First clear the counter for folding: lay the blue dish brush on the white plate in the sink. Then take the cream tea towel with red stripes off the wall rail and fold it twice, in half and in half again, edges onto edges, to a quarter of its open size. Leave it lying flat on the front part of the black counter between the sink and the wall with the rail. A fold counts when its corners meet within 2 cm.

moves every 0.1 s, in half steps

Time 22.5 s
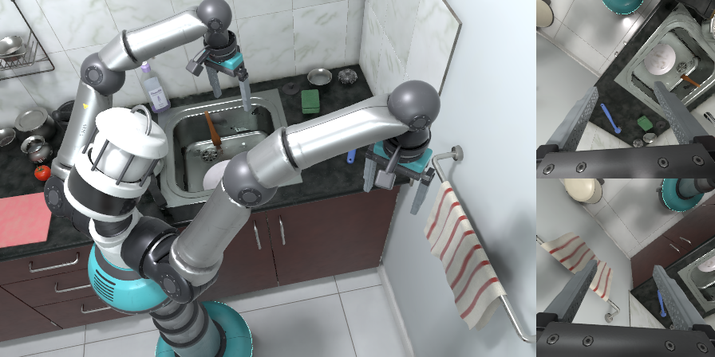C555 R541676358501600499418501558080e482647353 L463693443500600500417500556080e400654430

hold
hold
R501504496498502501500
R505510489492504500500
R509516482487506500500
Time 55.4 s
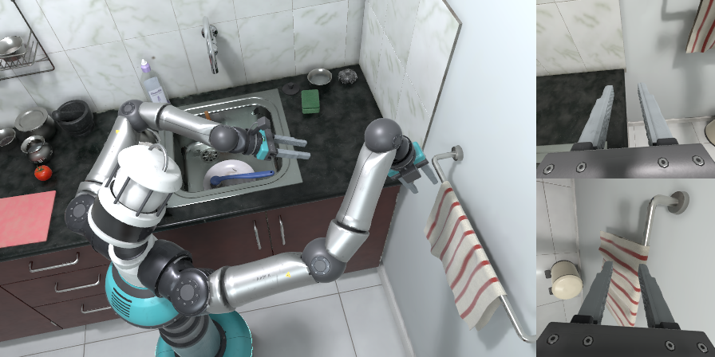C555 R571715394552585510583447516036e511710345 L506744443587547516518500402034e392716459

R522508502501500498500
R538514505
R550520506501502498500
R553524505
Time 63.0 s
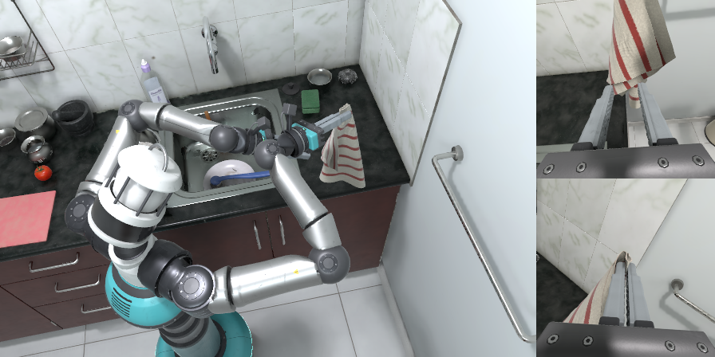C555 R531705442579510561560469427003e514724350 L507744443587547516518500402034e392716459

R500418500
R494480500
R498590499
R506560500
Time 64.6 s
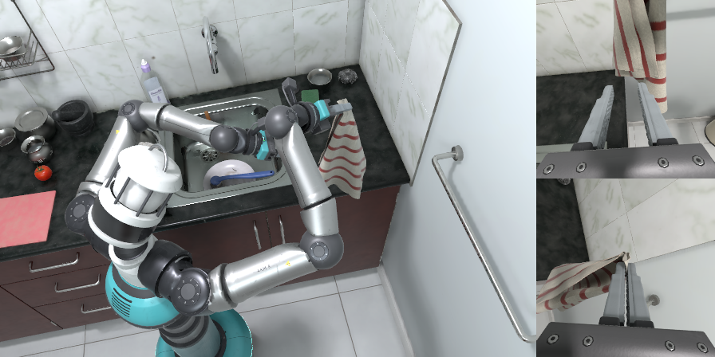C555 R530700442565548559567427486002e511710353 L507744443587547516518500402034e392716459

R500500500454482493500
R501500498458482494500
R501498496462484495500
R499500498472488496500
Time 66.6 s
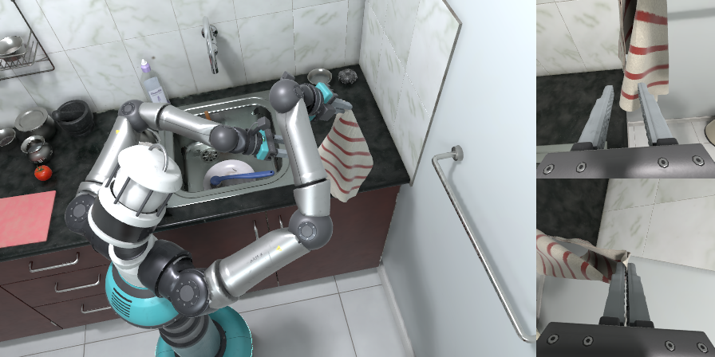C555 R531699442561564547562425523002e506703360 L507744443587547516518500402034e392716459

hold
hold
hold
hold
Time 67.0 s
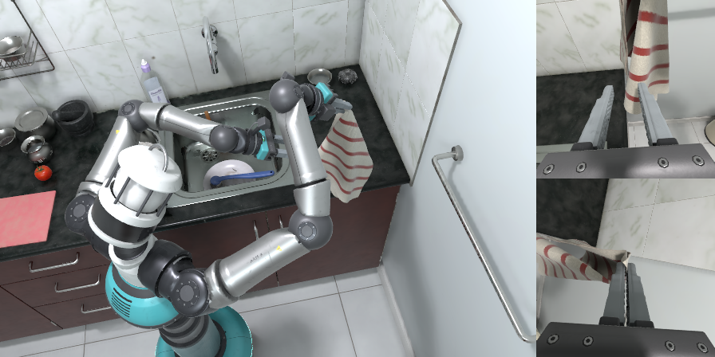C555 R531699442561564547562425523002e506703360 L507744443587547516518500402034e392716459

hold
hold
hold
hold
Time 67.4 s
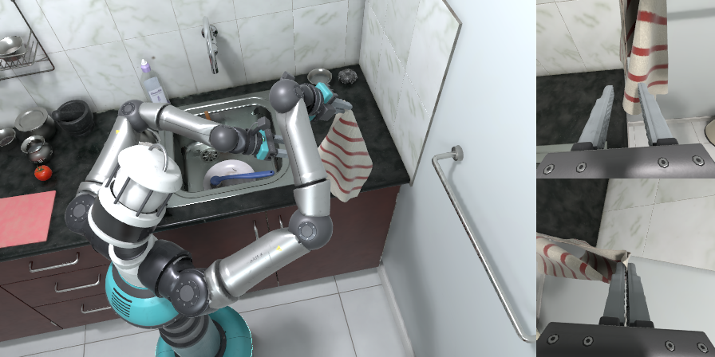C555 R531699442561564547562425523002e506703360 L507744443587547516518500402034e392716459

hold
hold
hold
hold
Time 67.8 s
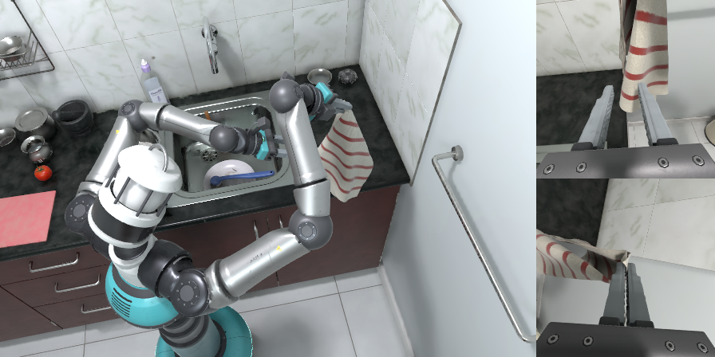C555 R531699442561564547562425523002e506703360 L507744443587547516518500402034e392716459

hold
hold
hold
hold
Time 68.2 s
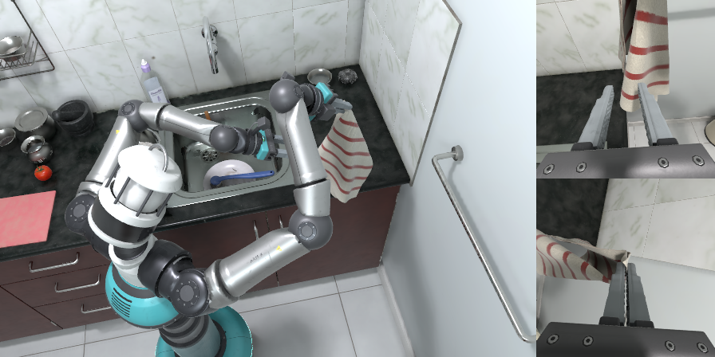C555 R531699442561564547562425523002e506703360 L507744443587547516518500402034e392716459

hold
hold
hold
hold
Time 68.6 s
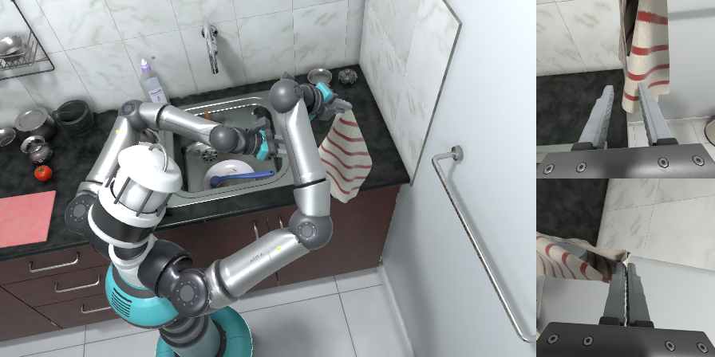C555 R531699442561564547562425523002e506703360 L507744443587547516518500402034e392716459

hold
hold
hold
hold
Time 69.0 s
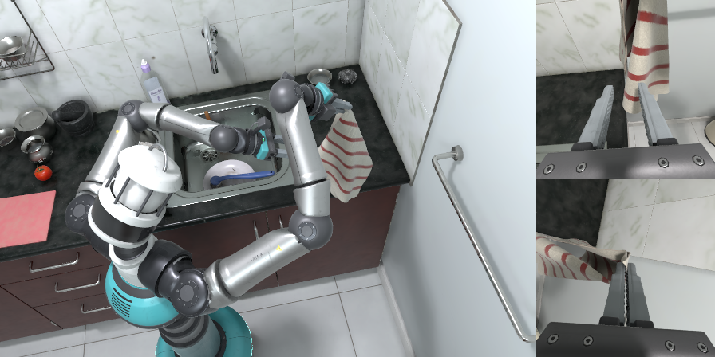C555 R531699442561564547562425523002e506703360 L507744443587547516518500402034e392716459

hold
hold
hold
hold
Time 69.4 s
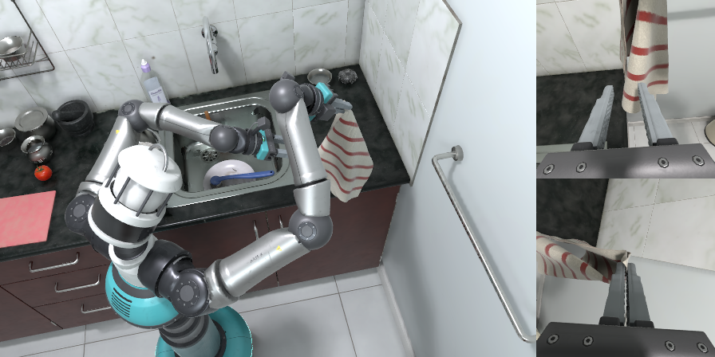C555 R531699442561564547562425523002e506703360 L507744443587547516518500402034e392716459

L497504512500500500490
L495510524
L498518537
L502522542
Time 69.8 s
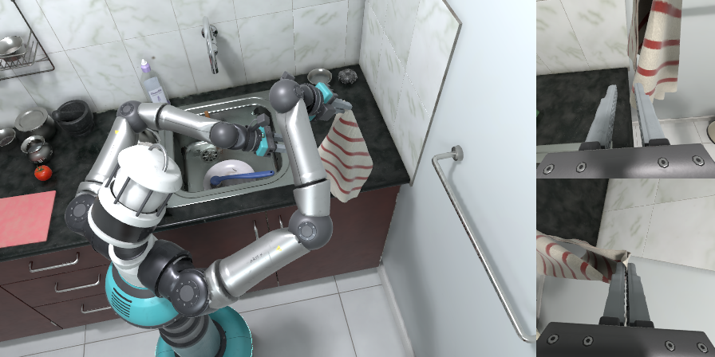C555 R531699442561564547562425523002e506703360 L506747449587547516518500402024e390717460

L517528534
L532532520
L540534507
L539528501
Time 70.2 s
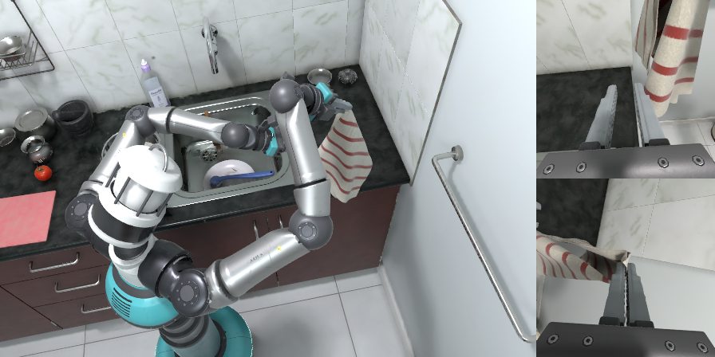C555 R531700442561564547562425523002e506703360 L513753453587547516518500402024e394722459

L528516491
L516506482
L507500475
L505500474
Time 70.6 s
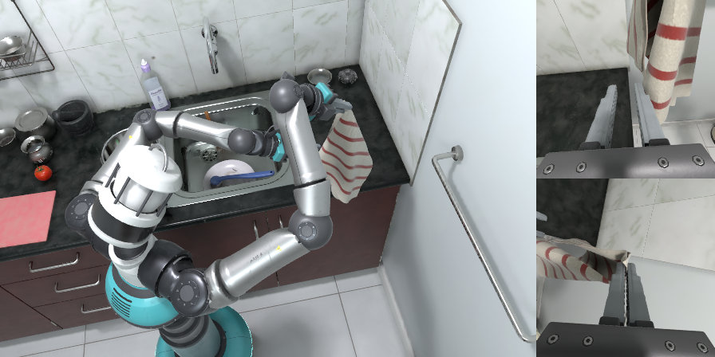C555 R531699442561564547561425523002e506703360 L516755449587547516518500402024e399724458

L504498478
L502500486
L500500492
hold
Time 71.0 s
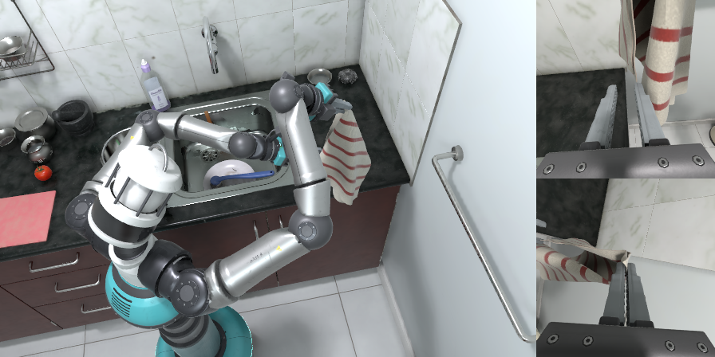C555 R531699442561564547562425523002e506703360 L517755446587547516518500402024e400725457

hold
hold
L502500494
L504500487
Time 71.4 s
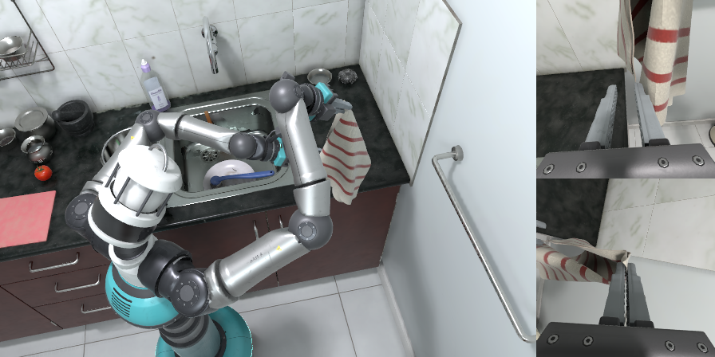C555 R531699442561564547562425523002e506703360 L517755445587547516518500402024e401725457

L508498481
L509496482
L513488491
L517480499
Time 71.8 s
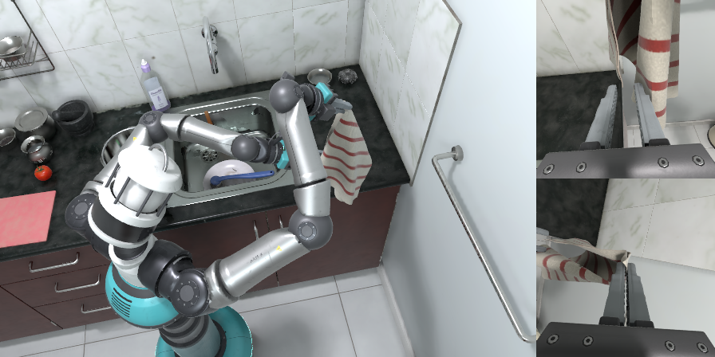C555 R531699442561564547562425523002e506703360 L520753442587547516518500402024e403724456

L522476502e514476487
L522476504e517478486
L518480503
L513486504
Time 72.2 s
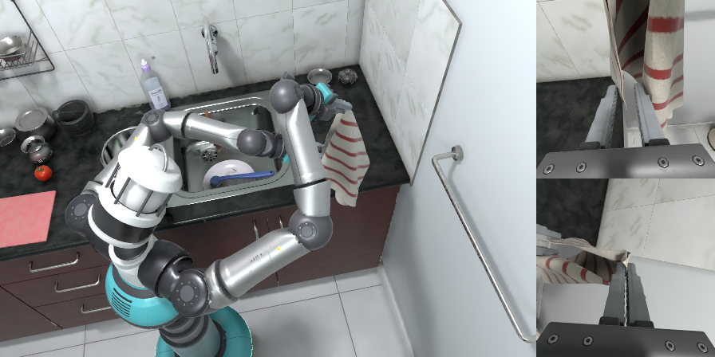C555 R531700442561564547562425523002e506703360 L524748443587547516518500402024e407720453

L508490502
hold
hold
hold
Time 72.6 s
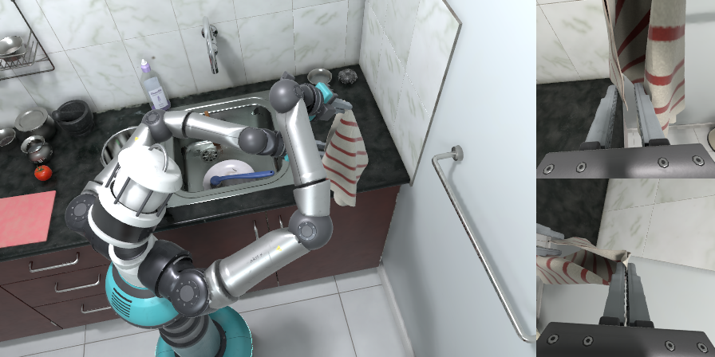C555 R531699442561564547562425523002e505703360 L525747443587547516518500402024e407720452

hold
hold
hold
hold
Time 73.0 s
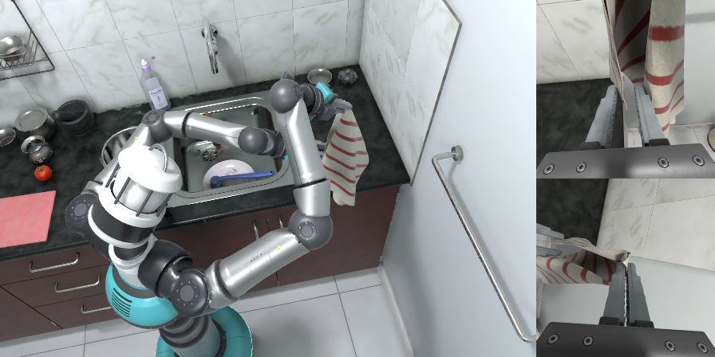C555 R531699442561564547562425523002e505703360 L524747443587547516518500402024e407720452

hold
hold
hold
hold
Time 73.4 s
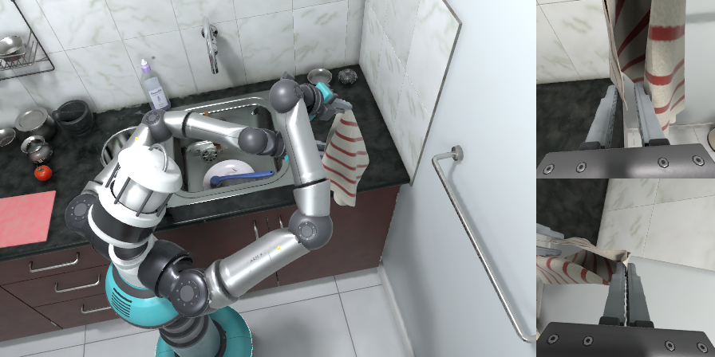C555 R531699442561564547562425523002e505703360 L524748443587547516518500402024e407720452

hold
hold
hold
L500500500500500500476
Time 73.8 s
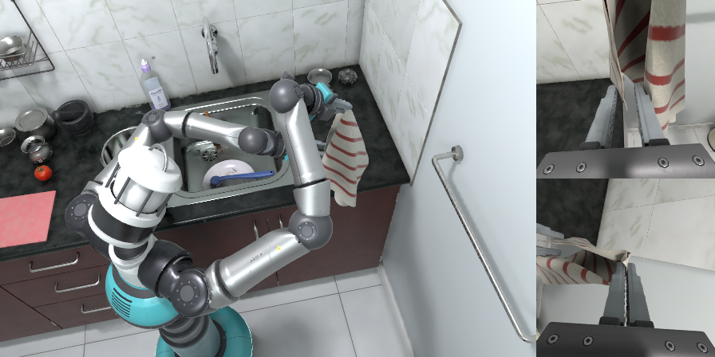C555 R531699442561564547562425523002e505703360 L524748443587547516518500402023e407720452

hold
hold
hold
hold
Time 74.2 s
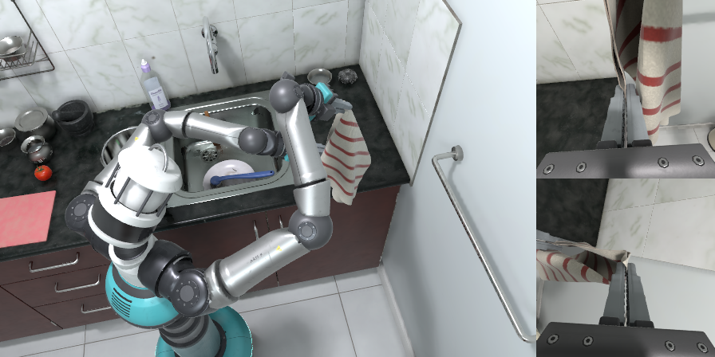C555 R531699442561564547562425523002e505703360 L524748443587547516518500402002e407720452

hold
hold
hold
hold
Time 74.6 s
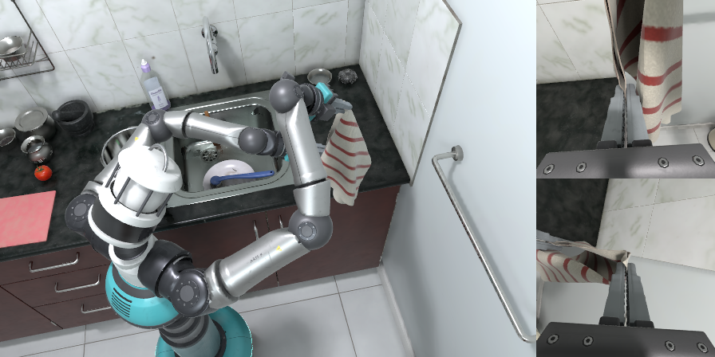C555 R531699442561564547562425523002e505703360 L524748443587547516518500402002e407720452

hold
hold
hold
hold
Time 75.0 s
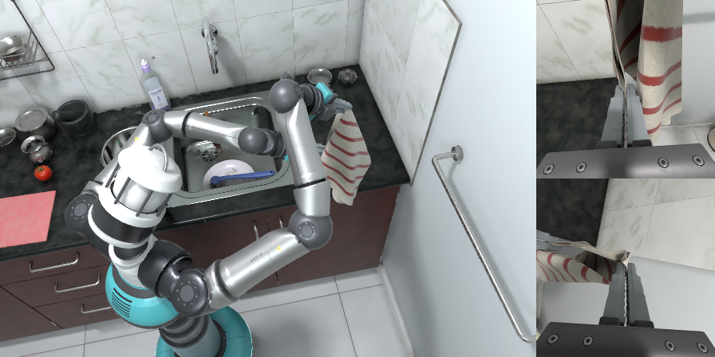C555 R531699442561564547562425523002e505703360 L524748443587547516518500402002e407720452

hold
hold
hold
hold
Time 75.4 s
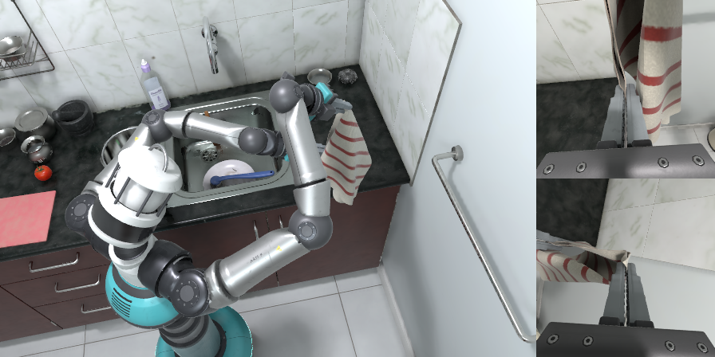C555 R531699442561564547562425523002e505703360 L524748443587547516518500402002e407720452

hold
hold
hold
hold
